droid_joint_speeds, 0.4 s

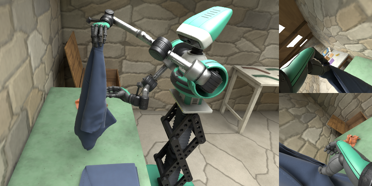R joints 40 -2 -72 87 -53 -114 168, 499 22 1174, 100 -2 -6, -2 -100 -1, 57, tips 15 11 124, 21 83 126, 4 83 126, -13 84 122, -28 85 109. L joints 118 -24 -120 15 59 -114 73, 570 88 1467, 9 59 -81, -35 -74 -58, 0, tips 16 -37 126, 21 -51 126, 7 -49 126, -12 -47 122, -28 -49 109. Torso joints 428. Base. Camera 566 1079 1750, -21 -86 -47, -98 18 11

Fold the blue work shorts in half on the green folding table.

[0.04, 0.01, 0.09, -0.11, 0.05, 0.14, 0.04, 0.40, 0.000, 0.000, 0.000, 0.000, 0.000, 0.000, 0.000, 0.000, 0.000, 0.000, 0.000, 0.000, 0.000, 0.000, 0.000, -0.02, -0.03, -0.01, -0.06, -0.01, 0.02, -0.03, 1.00, 0.000, 0.000, 0.000, 0.000, 0.000, 0.000, 0.000, 0.000, 0.000, 0.000, 0.000, 0.000, 0.000, 0.000, 0.000, 0.000, 0.000, 0.000, 0.000]
